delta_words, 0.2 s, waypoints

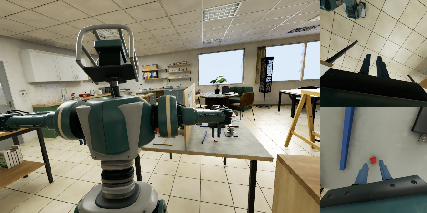R 394 447 1013, 0 100 0, 99 0 12, 32. L -541 380 890, 0 100 0, -100 0 7, 19. Base. Camera 492, -1 19 98, 100 7 0

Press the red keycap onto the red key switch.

R down 22 ccw 1 L right 0 B500500500
